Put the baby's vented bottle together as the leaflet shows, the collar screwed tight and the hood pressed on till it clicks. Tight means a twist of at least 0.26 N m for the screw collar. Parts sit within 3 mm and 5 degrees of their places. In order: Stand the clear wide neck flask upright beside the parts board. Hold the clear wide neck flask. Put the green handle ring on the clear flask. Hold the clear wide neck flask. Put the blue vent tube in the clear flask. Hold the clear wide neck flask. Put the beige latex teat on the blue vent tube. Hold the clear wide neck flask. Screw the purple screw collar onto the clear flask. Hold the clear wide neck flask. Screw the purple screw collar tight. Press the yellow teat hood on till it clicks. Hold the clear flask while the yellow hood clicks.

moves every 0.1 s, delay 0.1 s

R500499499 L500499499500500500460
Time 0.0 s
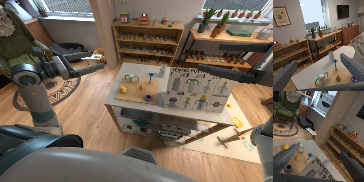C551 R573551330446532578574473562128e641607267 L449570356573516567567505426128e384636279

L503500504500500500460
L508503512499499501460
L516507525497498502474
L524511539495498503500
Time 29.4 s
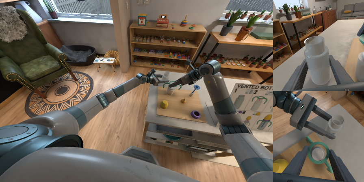C551 R571629368470586542582500558061e621620277 L569647399587535536538500408059e442628324

R496447514500489500500e517446530
R493452523500483500500e508448533
R492459532500479500500
R491471540500476500500
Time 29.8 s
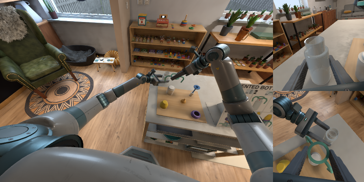C551 R570613372467586538575500566061e626605286 L569646399587535536538500408059e442628324

R490481545501476500500
R489490549501476500500
R489498550501476500500
R491511542501480500500
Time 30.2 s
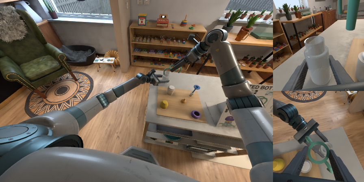C551 R566606388456586525552501586061e617588302 L569646399587535536538500408059e442628324

R493526530501486500500
R496538517
R499545507
R500543502e493523494
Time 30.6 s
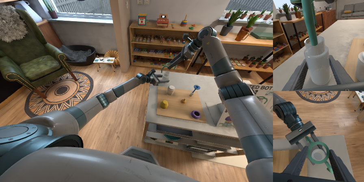C551 R564612397452586518538501592061e611585306 L569646399587534536538500408059e442628324

R500537499
R499524499501500500500
hold
hold
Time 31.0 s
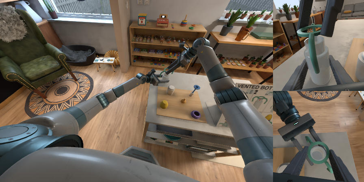C551 R564625398452586519538501593061e610592304 L569646399587534536538500408059e442628324

hold
hold
hold
R500503499
R501508499500500499500
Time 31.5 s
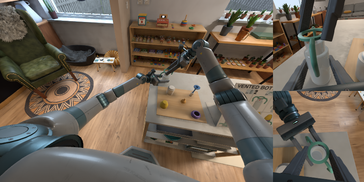C551 R564626398452586519538500593061e610593304 L569646399587534536538500408059e442628324

R501512498
R500514498
R500514499
R500514499500500500500
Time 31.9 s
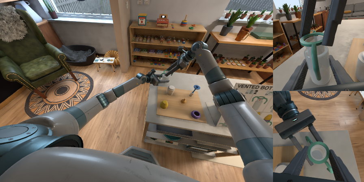C551 R565630398453586519538500593061e609595303 L569646399587535536538500408059e442628324

R500514499
R499513499
R499509499
hold
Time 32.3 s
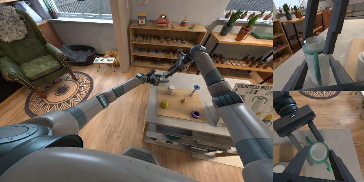C551 R565634398453586519537500593061e609596303 L569646399587535536538500408059e442628324

hold
hold
hold
R500499499500500500517
hold
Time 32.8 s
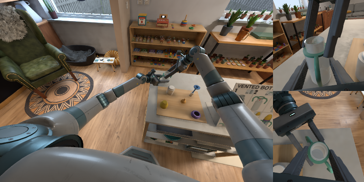C551 R565635398453586519538500593061e609597303 L569646399587534536538500408059e442628324

hold
hold
R499493499
R499483499
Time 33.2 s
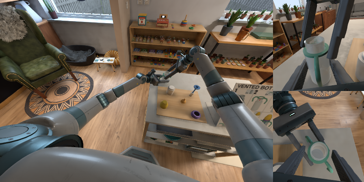C551 R565635398453586519538500593078e609596303 L569646399587535536538500408059e442628324

R500468498
R501451498500501500500
R504444495500505500500e506479506
R510446492500512500500e512486499
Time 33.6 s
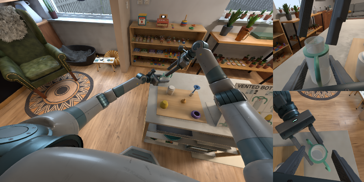C551 R565623398453586520539500592078e611591304 L569646399587534536538500408059e442628324

R516460487500518500500
R522473483500522500500
R525486480500524500500
R527492478500525501500
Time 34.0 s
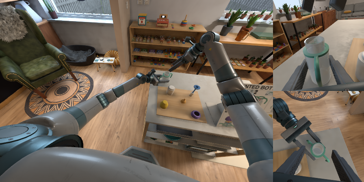C551 R570613394458586528555500583078e616591301 L569646399587535536538500408059e442628324

R528496477500525501500
R529497476500525500500
R529498476500525500500e519515475
R530498476500525500500
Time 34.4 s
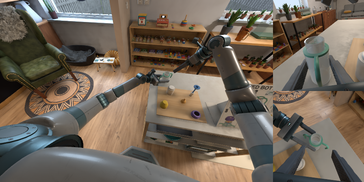C551 R580611387468586539577500564078e625596292 L569646399587535536538500408059e442628324

R530499476500525500500
R530499475500525500500
R530499475500525500500
R530499475500524500500
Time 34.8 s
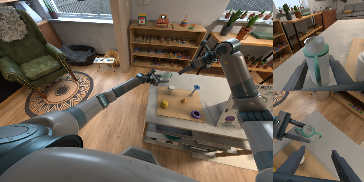C551 R591611379481586548593500537078e632601282 L569646399587535536538500408059e442628324

R531499475499525500500
R530499474499525500500
R530499474500525500500e517497480
R530500474500525500500e520492479
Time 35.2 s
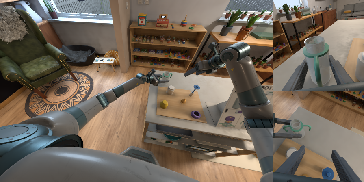C551 R601611371495586551599500510078e637602275 L569646399587535536538500408059e442628324

R531500474500525500500e524486478
R530502474500524500500e523484478
R526507477500521500500e521484479
R519514482500516500500e515491482
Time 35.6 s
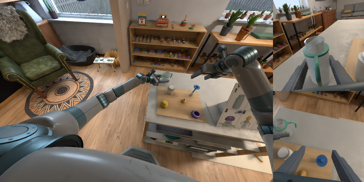C551 R610612364507586551599500486078e643599270 L569646399587535536538500408059e442628325

R511516488e509497487
R505511494499505500500
hold
hold
